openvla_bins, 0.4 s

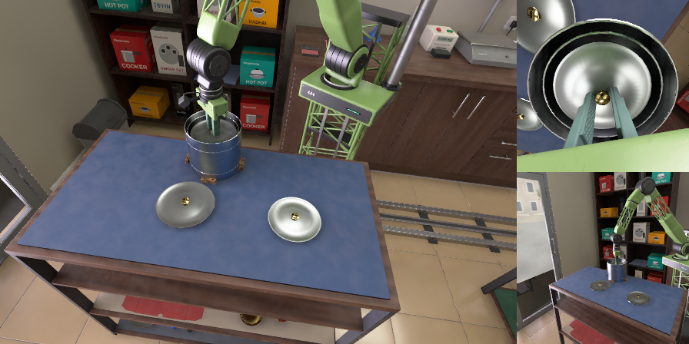R -145 -130 886, -6 69 72, -56 -62 54, 25. Base. Camera 1610, 6 -69 -72

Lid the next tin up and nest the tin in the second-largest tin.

130 114 112 128 128 128 62 128 128 128
